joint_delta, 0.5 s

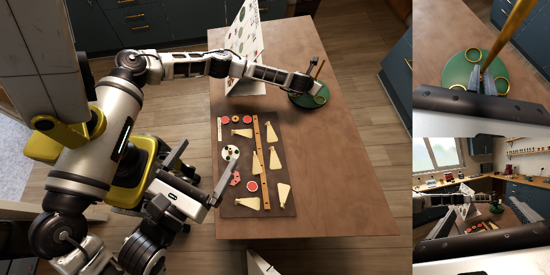R joints 38 32 -15 144 -102 60 -2, 332 -22 412, 32 94 -7, 94 -31 14, 110. L joints 62 34 -64 44 -159 61 76, 653 484 66, 44 59 -68, 80 -60 0, 7. Torso joints 477. Base. Camera 412 -161 793, -21 41 -89, 97 19 -14

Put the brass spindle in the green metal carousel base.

R506497494494498501501500 L509478450442525458516493 T499 B500500500
